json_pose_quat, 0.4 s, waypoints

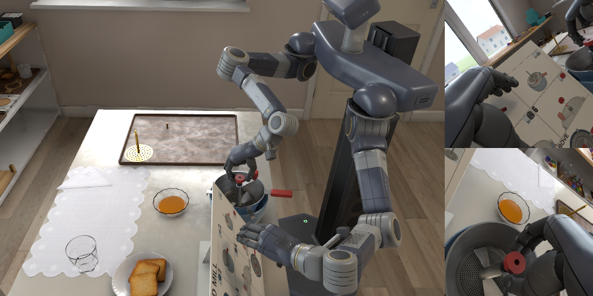R 422 106 180, 0 0 -100, 89 -45 0, 31, tips 15 24 124, 24 70 125, 6 69 126, -10 43 56, -22 42 51. L 473 409 221, 15 -48 -86, -51 71 -48, 96, tips 15 12 123, 21 -106 124, 4 -106 125, -13 -107 122, -28 -104 102. Base. Camera 771 953 992, -25 -75 -61, -95 31 2
{"right": {"position": [0.422, 0.106, 0.180], "rotation": [0.002, -0.852, -0.524, 0.001], "gripper": 0.031, "thumb": [0.015, 0.024, 0.124], "index": [0.024, 0.070, 0.125], "middle": [0.006, 0.069, 0.126], "ring": [-0.010, 0.043, 0.056], "little": [-0.022, 0.042, 0.051]}, "left": {"position": [0.473, 0.409, 0.221], "rotation": [0.002, -0.274, 0.926, -0.260], "gripper": 0.096, "thumb": [0.015, 0.012, 0.123], "index": [0.021, -0.106, 0.124], "middle": [0.004, -0.106, 0.125], "ring": [-0.013, -0.107, 0.122], "little": [-0.028, -0.104, 0.102]}, "base": [0.000, 0.000, 0.000]}

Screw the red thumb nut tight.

{"right": {"position": [0.422, 0.103, 0.180], "rotation": [-0.001, -0.590, -0.807, 0.004], "gripper": 0.034, "thumb": [0.015, 0.022, 0.124], "middle": [0.006, 0.071, 0.125], "ring": [-0.010, 0.041, 0.060], "little": [-0.022, 0.041, 0.055]}, "left": {"position": [0.473, 0.408, 0.221], "rotation": [0.002, -0.274, 0.926, -0.259]}}
